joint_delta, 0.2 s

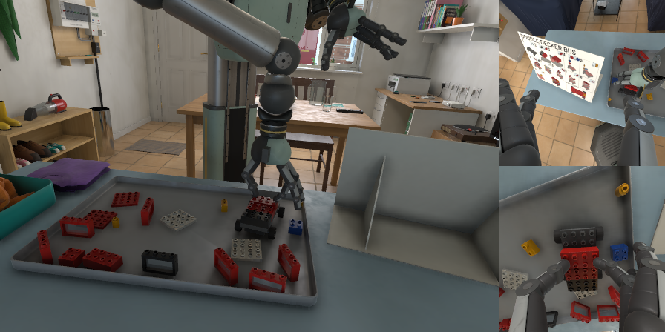R joints 87 43 -113 102 -66 -8 109, 485 -241 80, 0 -2 -100, 77 63 -1, 36, tips 0 -28 145, 23 82 143, 0 25 146, -23 81 143. L joints 131 13 -108 129 -65 -13 -100, 496 -16 393, 62 -17 -77, -50 -84 -22, 126, tips 0 76 145, 23 -103 129, 0 -74 147, -23 -103 129. Torso joints 787. Base. Camera 984 -638 410, -76 52 -38, 54 84 6

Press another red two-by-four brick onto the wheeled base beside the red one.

R497501499499502498498485t500505499i500500500m500494499r500500500 Lt500500500i500501500r500501500 B500500500
